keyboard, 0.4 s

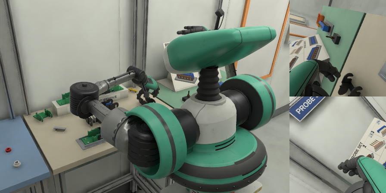R 184 264 1192, -92 10 39, 40 5 92, 96, tips 15 -12 123, 21 106 124, 4 106 125, -13 107 122, -28 104 102. L 30 594 1178, -23 85 48, -89 1 -45, 72, tips 15 -3 124, 24 -90 126, 6 -90 126, -10 -40 66, -21 -39 60. Base. Camera 1562, 2 45 89, 100 -4 0

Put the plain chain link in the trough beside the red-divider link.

L> d25 f15 w31 q6
